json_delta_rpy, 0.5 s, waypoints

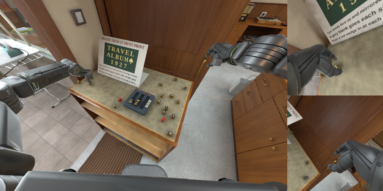R 541 -266 314, 47 0 -88, 88 0 47, 19, tips 12 17 104, 12 61 105, 6 36 63, -9 34 55, -18 32 50. L 656 417 73, 1 3 -100, -99 -13 -1, 18, tips 12 -18 104, 13 -61 105, 6 -36 63, -8 -34 55, -18 -33 50. Base. Camera 131 4 539, 64 3 -76, 5 -100 0

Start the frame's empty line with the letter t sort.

{"right": {"position": {"x": -0.1, "y": 0.1, "z": -0.2}, "thumb": {"thumb_x": 0.1, "thumb_y": -0.1, "thumb_z": 0.0}, "index": {"index_x": -0.1, "index_y": -0.1, "index_z": 0.0}, "middle": {"middle_x": 0.0, "middle_y": 0.1, "middle_z": 0.2}, "little": {"little_x": 0.2, "little_y": 0.0, "little_z": 0.1}}, "left": {"position": {"x": 13.1, "y": 30.7, "z": -6.5}, "rotation": {"roll": -1.5, "pitch": 0.5, "yaw": 14.5}, "thumb": {"thumb_x": 0.1, "thumb_y": 0.2, "thumb_z": 0.0}, "index": {"index_x": 0.0, "index_y": 0.3, "index_z": -0.8}, "middle": {"middle_x": 0.0, "middle_y": 0.0, "middle_z": -0.3}, "ring": {"ring_x": 0.0, "ring_y": 0.0, "ring_z": 0.1}, "little": {"little_x": 0.2, "little_y": 0.0, "little_z": 0.1}}, "base": {"forward": -0.1, "left": 0.1, "turn_left": 0.0}}
